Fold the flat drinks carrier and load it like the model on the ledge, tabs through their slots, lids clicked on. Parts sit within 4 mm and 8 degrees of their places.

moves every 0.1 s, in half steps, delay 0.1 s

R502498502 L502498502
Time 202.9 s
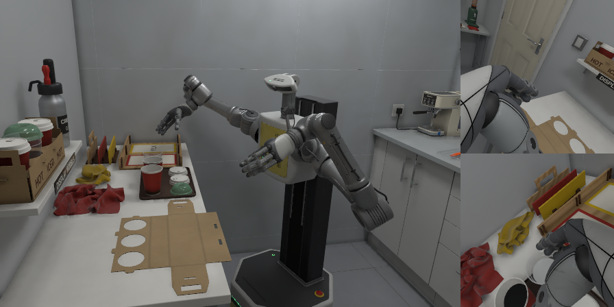C518 R433599655466563430427529562104t509490633i525612635m507613635r489613631e457576757 L517587517416552516520502598104t509510633i525388635m506387635r489387631e618627512

Li499500500m500502500
Li497500500m499521498r500511501
Li494500500m499547484r499545493
Li493500500m500558458r499563468
Lm501541454r500553443
Li497500500m501517467r501524450
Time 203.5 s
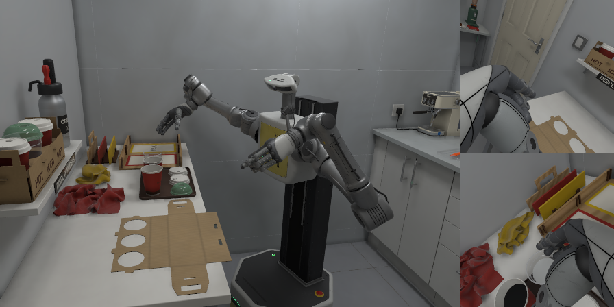C518 R433599655466563430427529562104t509490633i525612635m507613635r489613631e457576757 L517587517416552516520502598078t509510633i518388634m505445606r488444612e618627512

Lm501504487r501505473
Lm500501493r501500492
Lm500500495
Ri499500500m500498500
Ri497500500m499479498r500489501
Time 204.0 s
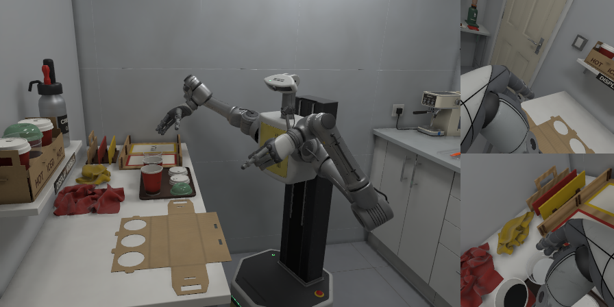C518 R433599655466563430427529562104t509490633i525612635m507613635r489613631e457576757 L517587517416552516520502598074t509510633i516388634m506453581r489457572e618627512

Ri494500500m498453484r499455493
Ri493500499m500442458r499437468
Rm501459454r500447443
Rm502483467r501476450
Rm501496487r501495477
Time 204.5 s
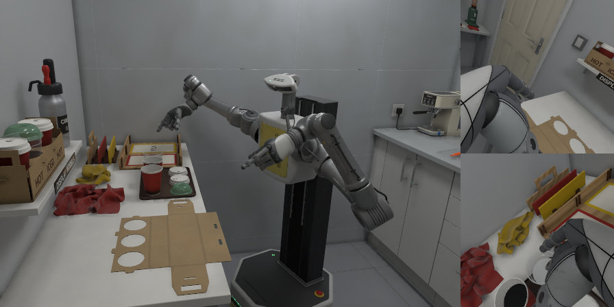C518 R433599655466563430427529562074t509490633i517612634m506549591r488544587e457576757 L517587517416552516520502598074t509510633i516388634m506453580r489457572e618627512

Rm500499493r501499493
Rm500500495r500500497
hold
R502498502m500500499r500501498 L502496502
R502492502e498494498 L502490502e498494500
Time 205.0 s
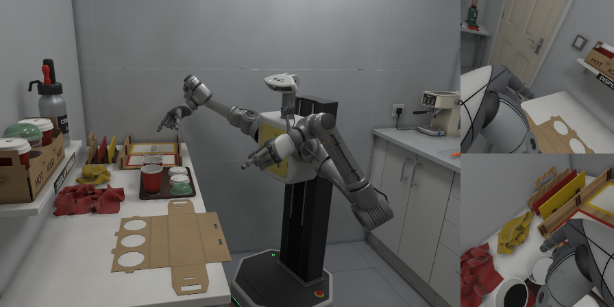C518 R433599655466563430427529562074t509490633i517612634m507547580r489543572e457576757 L517587517416552516520502598074t509510633i516388634m506453580r489457572e618627512

R502482502e498486498 L502482502e498486500
R502474502e498476498 L502474502e500476500
R502468502e498468498 L502468502e500468500
R502460502e498460498 L502458502e500460500
R502452502e498456498 L502452502e498454500
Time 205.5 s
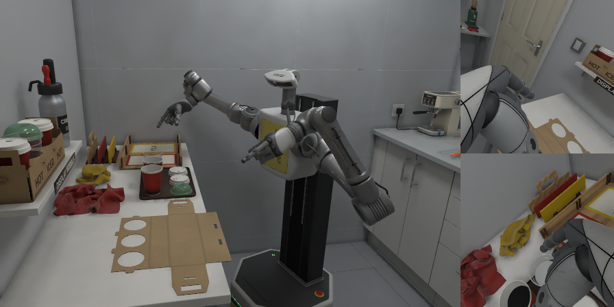C518 R433594655466563430427529562074t509490633i517612634m506547580r489544571e457571757 L517582517416552516520502598074t509510633i516388634m506453580r489457572e618622512

R502446502e498454498 L502446502e498448498
R502442502e499454496 L502442502e498444498
R502446500e499454496 L502444502e498448498
R502456500e498458498 L502454502e498458500
R502460502e498460500 L502460500e500462500
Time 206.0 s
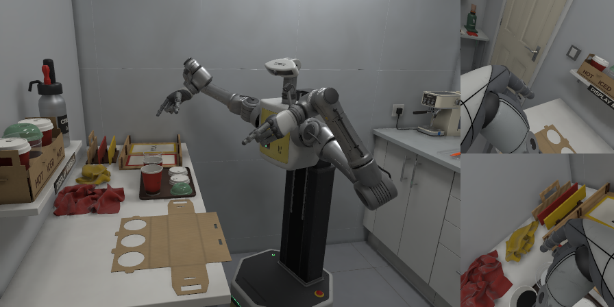C518 R433580655466563430427529562074t509490633i517612634m506547580r489544571e457559756 L517568517416552516520502598074t509510633i516388634m506453580r489457572e618608512

R502456502e498458500 L502456500e500458500
R502454502e498456498 L502452502e498456500
R502454502e498456498 L501452504e498456500
R502452502e498456498 L502452502e500454500
R502454502e498456498 L502456502e500456500
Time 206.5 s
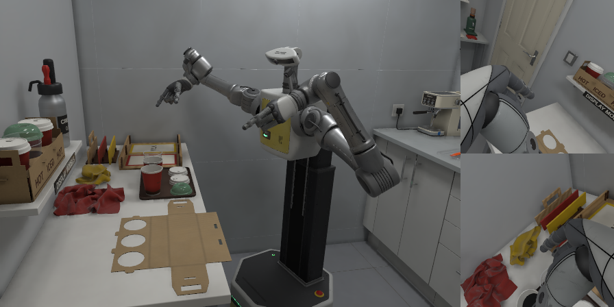C518 R433568655466563430427529562074t509490633i517612634m506547580r489544571e457547756 L517556517416552516520502598074t509510633i516388634m506453580r489457572e618597512

R502454502e498458498 L502454502e498458500
R502452502e498456498 L502452502e498454500
R502456502e498456498 L502454502e500456500
R502456502e498456498 L504454503e500456500
R502454502e498456498 L504452503e498456500
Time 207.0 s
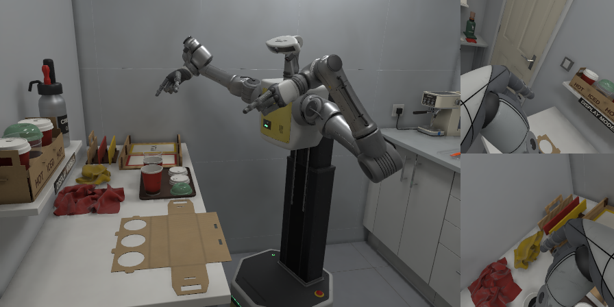C518 R433556655466563430427529562074t509490633i517612634m506547580r489544571e457535756 L517545517416552516520502598074t509510633i516388634m506453580r489457572e618585512

R502450502e498454498 L502450502e498454500
R502452502e498454498 L502452502e498454500
R502454502e498456498 L502454502e500454500
R502456502e498458498 L502456502e500456500
R502456502e498458498 L502456502e498458500
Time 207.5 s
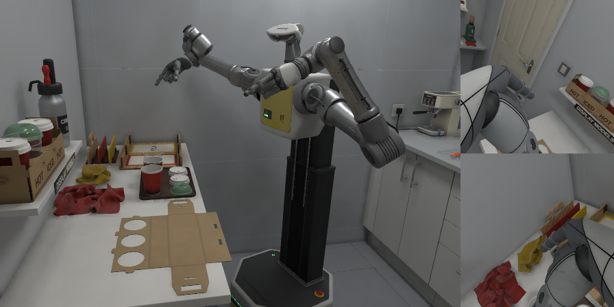C518 R433544655466563430427529562074t509490633i517612634m506547580r489544571e457523756 L517532517416552516520502598074t509510633i516388634m506453580r489457572e618573512

R502454502e498458498 L502454502e498456500
R502454502e498458498 L502454502e498456500
R502456502e498458498 L502454502e498458500
R502458502e498458500 L502456502e498458500
R502454502e498458498 L502454502e498456500
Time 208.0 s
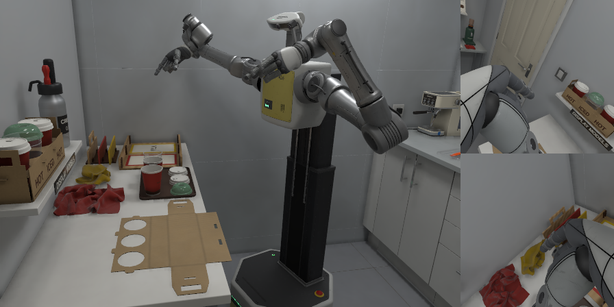C518 R433533655466563430427529562074t509490633i517612634m506547580r489544571e457512756 L517521516416552516520502598074t509510633i516388634m506453580r489457572e618562512

R502454502e498458498 L504456503e498456500
R504460503e498460498 L504460503e500462500
R504470503e498464500 L502468502e500470502
R502478502e498472500 L501476504e500478502
R500486502e498484500 L501484504
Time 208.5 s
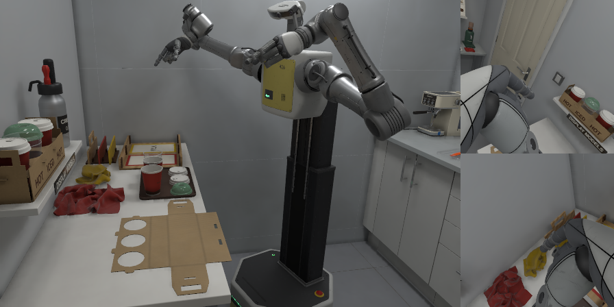C518 R433523655466563430427529562074t509490633i517612634m506547580r489544571e457501757 L517511516416552516520502598074t509510633i516388634m506453580r489457572e618551512

Re498496500
R501496504
hold
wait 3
L502498502 B500502499
B502509496
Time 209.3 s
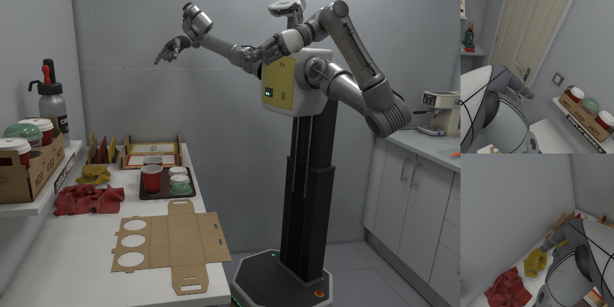C518 R433522655466563430427529562074t509490633i517612634m506547580r489544571e457498757 L517510517416552516520502598074t509510633i516388634m506453580r489457572e618550512

B503518492
B505527488
B507535485
B509543481
B510549478
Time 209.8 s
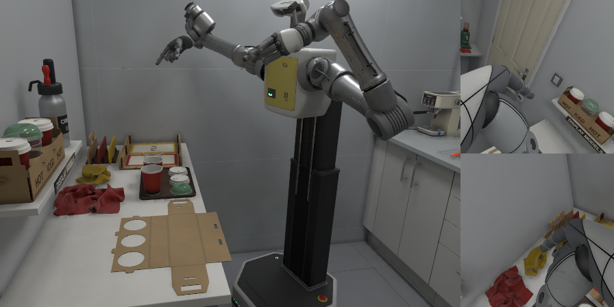C518 R436522651464563431429530564074t509490633i517612634m506547580r489544571e464499750 L515510510417552519523503597074t509510633i516388634m506453580r489457572e617550501

B511555475
B512560473
B513564471
B513567470
R503498496 B514568470
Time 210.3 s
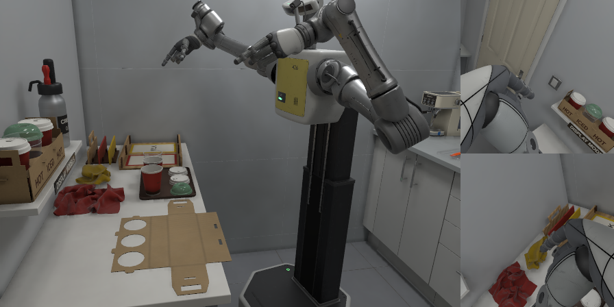C518 R443522637459563434434530569074t509490633i517612634m506547580r489544571e481499733 L511510490419552525531502595074t509510633i516388634m506453580r489457572e610550470

B514569470
B514568470
B513565470
B513562472
B511557475
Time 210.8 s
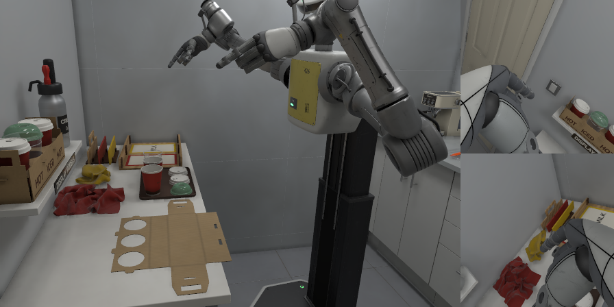C518 R451522617451563439443529576074t509490633i517612634m506547580r489544571e499499708 L502510463422552534542502591074t509510633i516388634m506453580r489457572e599550433

B510552477
B509545480
B508538483
B506530486
B504521490
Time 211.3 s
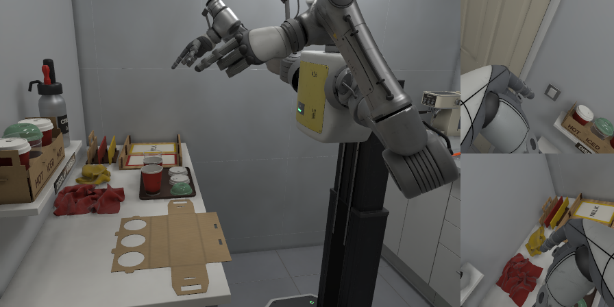C518 R456522600446563444450529581074t509490633i517612634m506547580r489544571e511499690 L493511442425552542550502587074t509510633i516388634m506453580r489457572e588549407

B502512494
hold
hold
hold
hold
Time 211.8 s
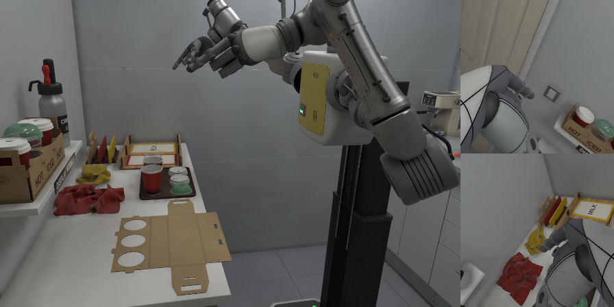C518 R457522598445563445451529582074t509490633i517612634m506547580r489544571e514498686 L491510439426552543552502586074t509510633i516388634m506453580r489457572e585549401

hold
hold
hold
hold
hold
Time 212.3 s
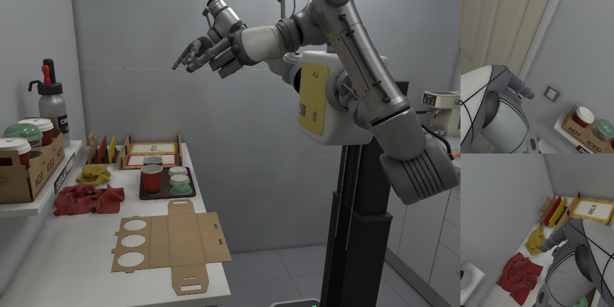C518 R457522597445563445451529582074t509490633i517612634m506547580r489544571e514498685 L491510439426552543552502586074t509510633i516388634m506453580r489457572e585550401

hold
hold
hold
hold
hold
hold
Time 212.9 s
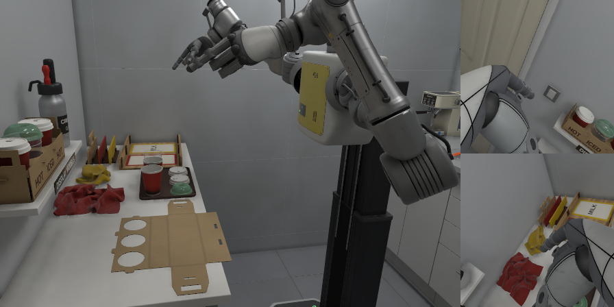C518 R457522597445563445451529582074t509490633i517612634m506547580r489544571e514498685 L491510439426552543552502586074t509510633i516388634m506453580r489457572e585550401

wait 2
R503506496496500497500
R507522483491498492500
R512544467482494485500
R519566450470494475500
R527582436460496463500e475540492
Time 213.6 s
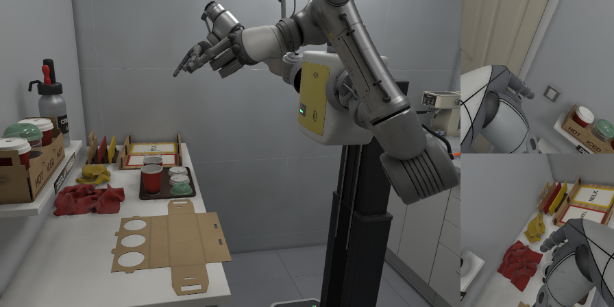C518 R458527593450562440452537579074t509490633i517612634m506547580r489544571e512501685 L491510439426552543552502586074t509510633i516388634m506453580r489457572e585550401

R542596422451498451500e471550491
R556604410441502441500e471564489
R571604404433510428500e473584491
R581594402427522415500e477598492
R585582403424534400500e485608493
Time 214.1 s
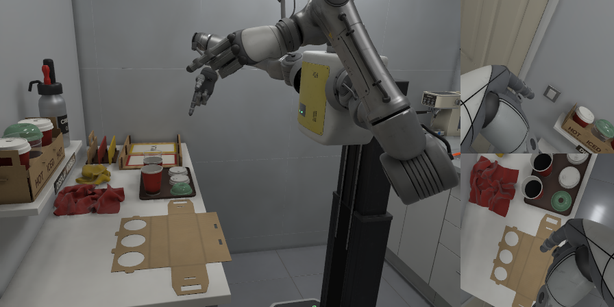C518 R470551571473545415482585550074t509490633i517612634m506547580r489544571e504516682 L491510439426552543552502586074t509510633i516388634m506453580r489457572e585550401

R581566406422544387500e495622491
R565540414423552379500e507632493
R542504422422556375500e518636489
R509474435422560375500e529638487
R473456455421564377500e539638484
